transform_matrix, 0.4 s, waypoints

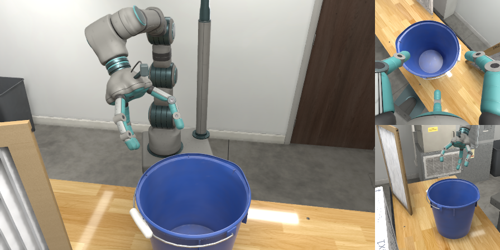R 540 -62 378, 56 33 -76, 20 -94 -27, 147, tips 0 -83 179, 72 42 179, -72 42 179. Camera 1171 -48 810, -84 11 -54, 13 99 0
matrix: 0.804 0.202 0.560 0.540 0.005 -0.943 0.334 -0.062 0.595 -0.266 -0.759 0.378; gripper: 0.147; thumb: 0.000 -0.083 0.179; index: 0.072 0.042 0.179; middle: -0.072 0.042 0.179

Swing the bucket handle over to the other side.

matrix: 0.843 -0.101 0.529 0.588 -0.241 -0.949 0.203 -0.064 0.481 -0.299 -0.824 0.368; index: 0.072 0.041 0.178; middle: -0.072 0.041 0.178
